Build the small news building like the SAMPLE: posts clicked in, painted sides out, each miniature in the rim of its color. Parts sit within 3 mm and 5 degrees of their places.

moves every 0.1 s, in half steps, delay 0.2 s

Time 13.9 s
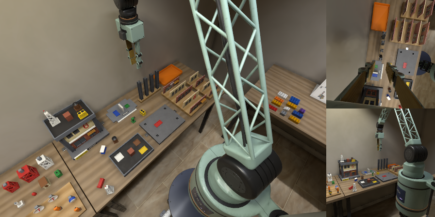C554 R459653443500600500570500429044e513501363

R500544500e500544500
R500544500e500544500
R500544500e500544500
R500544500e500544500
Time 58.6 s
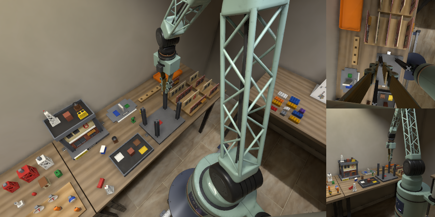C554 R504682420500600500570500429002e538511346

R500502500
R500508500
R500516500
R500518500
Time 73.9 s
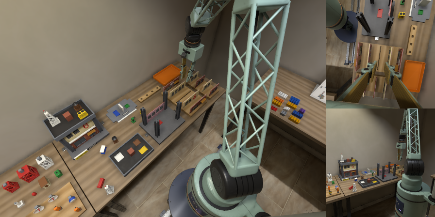C554 R543685454498600498430500571030e556522371

R594534582
R588538578
R579542570
R563546555
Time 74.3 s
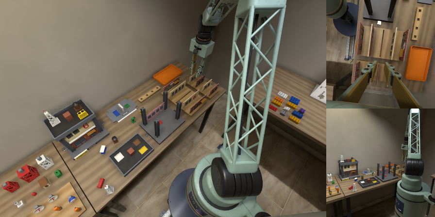C554 R562692471498600498430500571030e566531385

R543550537
R526548525
R512540510
R504526504
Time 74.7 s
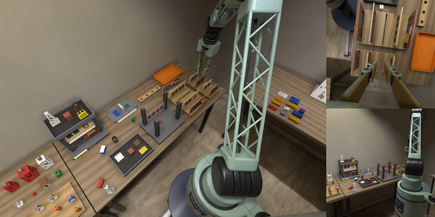C554 R573701481499600498430500571030e571539394

R500514500
R500506500
hold
hold
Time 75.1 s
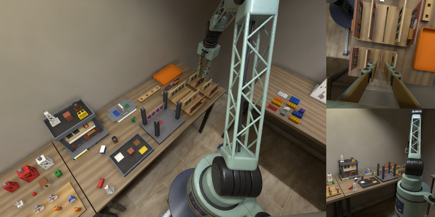C554 R574705482500600499430500571030e571540396

hold
R502514500
R502530498
R502548498
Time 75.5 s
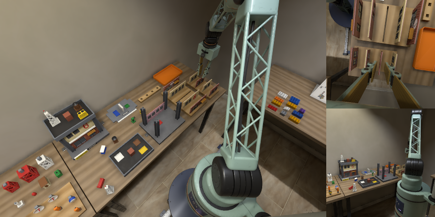C554 R574706482500600500430500571030e571541396

R500550500
R500542502
R500528500
R500510500
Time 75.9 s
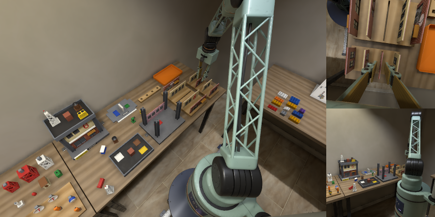C554 R575716482500600499430500572030e571545401

hold
hold
R500500498500500500470
hold
hold
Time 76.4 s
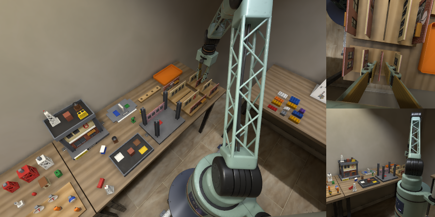C554 R575717482500600500430500571030e571546401

hold
hold
hold
hold
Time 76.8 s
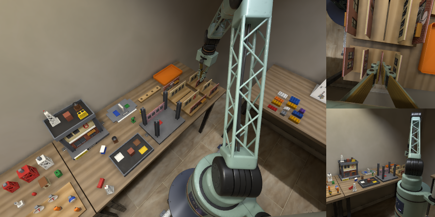C554 R575717481500600500430500571005e571546401

hold
R500488500
R500474500
R500456500
R498444498500498500500
R484430482500492500500
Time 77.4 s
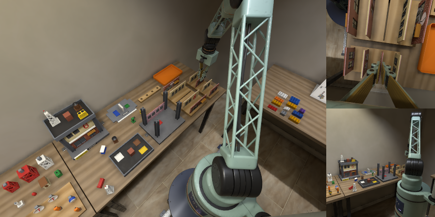C554 R575714481500600500430500571005e571543399

R469420463500482500500
R453424445498472500500
R447436437498466500500
R449454439496466500500
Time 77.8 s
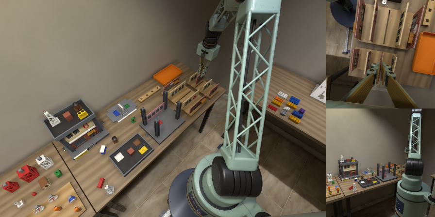C554 R570699476500600502424499565005e568533387

R453462441496466500500
R449464441496460502500
R443458431496450502500
R434452421496442500500
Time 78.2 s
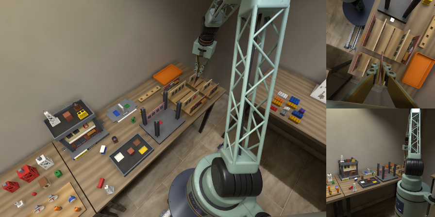C554 R560689464501600501410500544005e562524374

R428448415496436500500
R424446410496434500500
R426446410496434502500
R430450415496438502500
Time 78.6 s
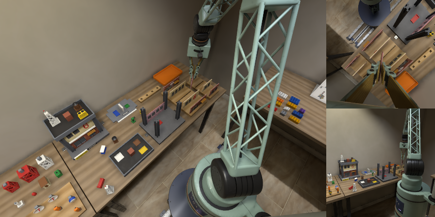C554 R546679448501600502400501504005e556514357

R436454423494442502500
R443460433494450502500
R451466443494458502500
R451468441496462504500
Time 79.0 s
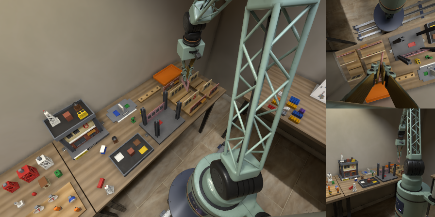C554 R532669431501600502408502461004e552507340

R447468439496466504500
R445472437498472502500
R447484439496476502500
R459506451496482502500
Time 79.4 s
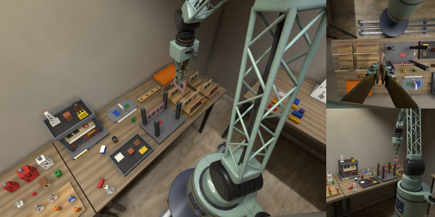C554 R522662419501600501421501439004e551503328

R473524467496488502500
R486532486
R494524496498498502500
R500512500
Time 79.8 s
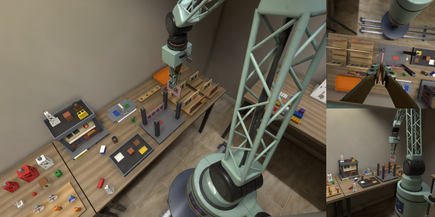C554 R514664409501600500428501430004e548503326

hold
hold
hold
hold
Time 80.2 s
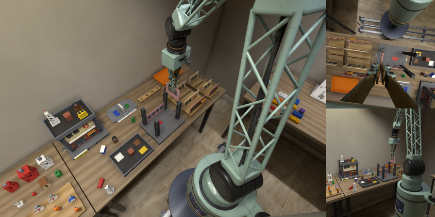C554 R514666409500600500429500430004e548503327

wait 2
R500502500
R498506500
R498508500
R500510500
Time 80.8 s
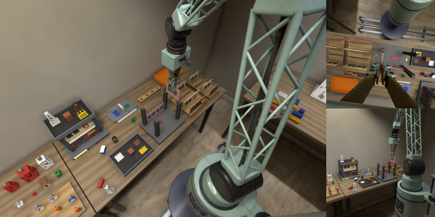C554 R514666409500600500429500430004e548504328

R500510498
R500512500
R500512500
R500512500
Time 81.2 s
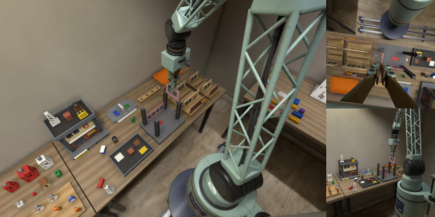C554 R514669409500600500429500430004e547504329

R500508500
hold
hold
hold
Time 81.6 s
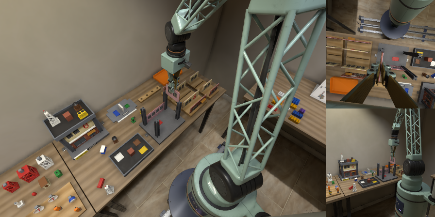C554 R514670409500600500429500430004e547504330

R500514500
R500532500
R500556500
R500572500
R500582500
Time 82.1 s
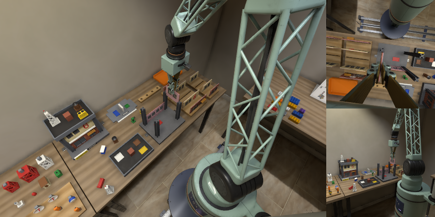C554 R514676409500600499429500430004e545506335

R500580500
R500580498502500500500
R500578498
R500576500
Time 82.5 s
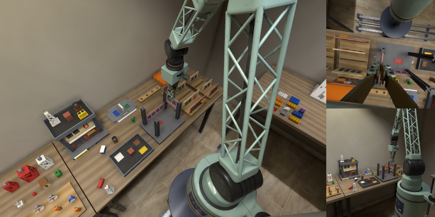C554 R514693409500600500429500430004e540512348

R500570500
R500558500
R500544500
R500528498
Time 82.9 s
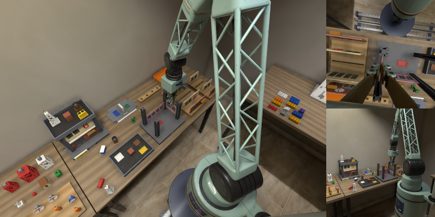C554 R514708409500600500428500430004e534519360

R500522500
hold
R500504500
hold
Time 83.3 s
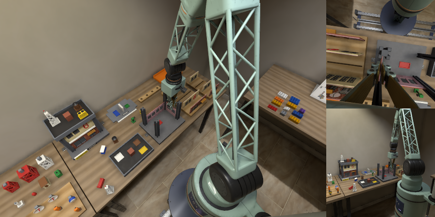C554 R514713409500600500429500430004e533521364

hold
R500500500500500500518
hold
hold
hold
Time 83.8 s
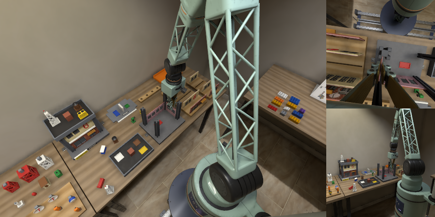C554 R514713409500600500429500430010e533521364

hold
hold
R500486500
R500466500500500500506
R500432500
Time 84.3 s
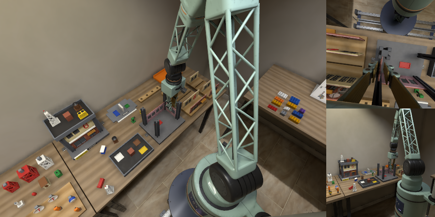C554 R514712409500600500429500430024e533521363

R502406502500494500500
R512386504498474500500
R524380506498454500500
R538398511498440500500
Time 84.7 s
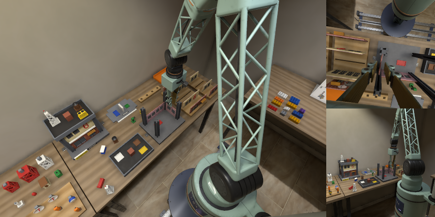C554 R515695409500600501434500425030e540512348

R550422515498432498500
R560448521498430498500
R572468521500432498500
R578488524500436498500
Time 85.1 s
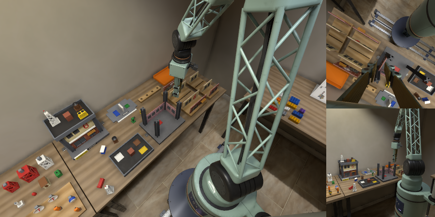C554 R524677412499600500474500403030e550506336

R577504526500444498500
R578516524500452496500
R587532526500448496500
R593548528502440496500
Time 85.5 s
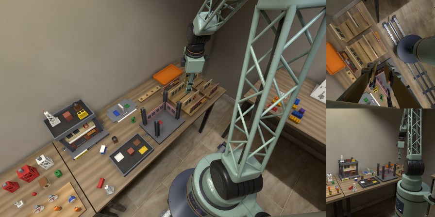C554 R540677417498600500515500401030e556506338

R591564528502436496500
R576570522502438496500
R554578517502450496500
R536576511502464496500
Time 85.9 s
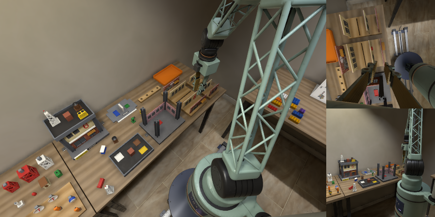C554 R558688422498600499555500417030e563510350

R520568504502478496500
R510556502502490496500
R504540500
R500524500
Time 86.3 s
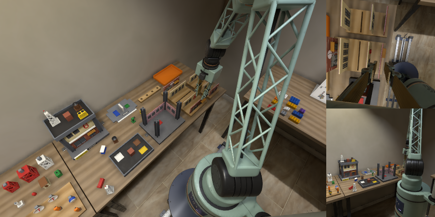C554 R563702424499600499570500428030e565517363

R500510500
hold
hold
hold
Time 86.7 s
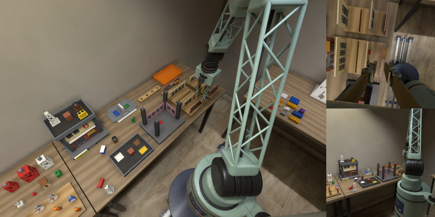C554 R563705424500600500570500428030e564518366

hold
R500514500
R500530500
R500548502
R500550500
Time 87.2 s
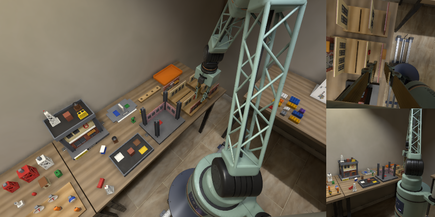C554 R563708424500600500570500428030e564520368

R500542500
R500526500
R500510498
R500504500
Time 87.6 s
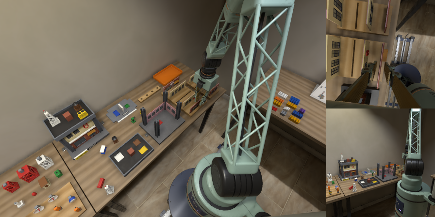C554 R563717424500600500570500428030e564524376

hold
R500500500500500500470
hold
hold
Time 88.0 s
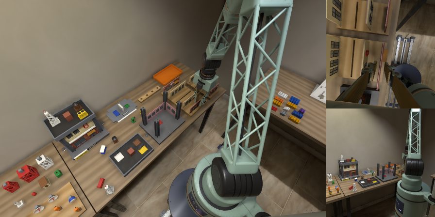C554 R563717424500600500570500428030e564525376

hold
hold
hold
hold
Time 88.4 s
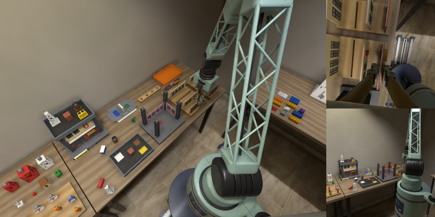C554 R563717424500600500570500428005e564525376

hold
R500488500
R500476500
R500458500
R500442500
R498414498
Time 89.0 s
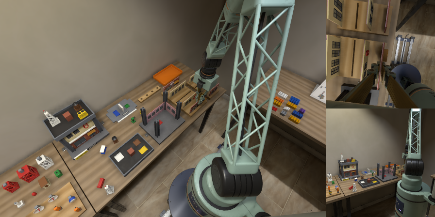C554 R563714424500600500570500428005e564522372

R494396496
R484382488
R474380481
R461384471
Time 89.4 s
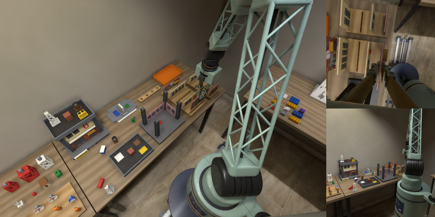C554 R562696423500600501570500428005e564512353

R449392463
R435408451
R421420442
R411438434
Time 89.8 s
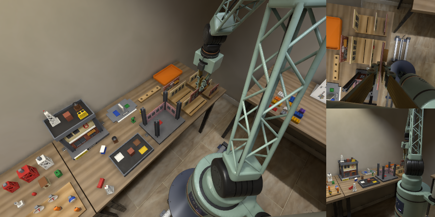C554 R553672417501600501569500428005e561503330

R405452428
R401464426
R400472424
R401482426
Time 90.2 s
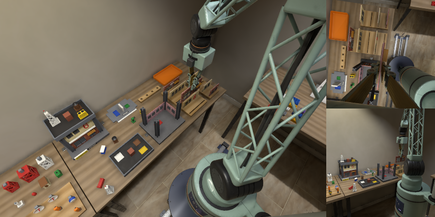C554 R535660403502600502569500428005e558499312

R405492428
R415508436
R431524449
R455538467
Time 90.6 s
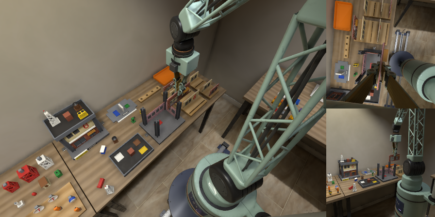C554 R516656388503600502570500428005e556498304

R476544482
R490538492
R496524498
R498510500
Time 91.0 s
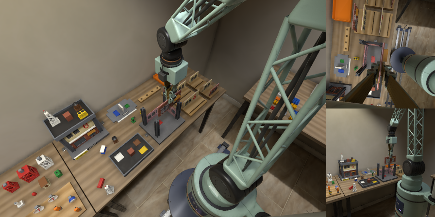C554 R508664382501600500570499428005e552499308

hold
R500502498
hold
hold
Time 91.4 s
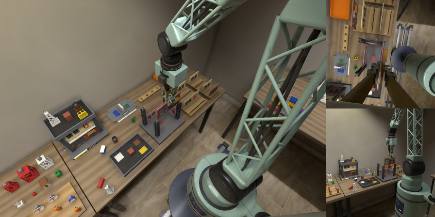C554 R507666382500600500570500428005e551499309

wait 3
R502504500
R502508500
R502510500
R500510500
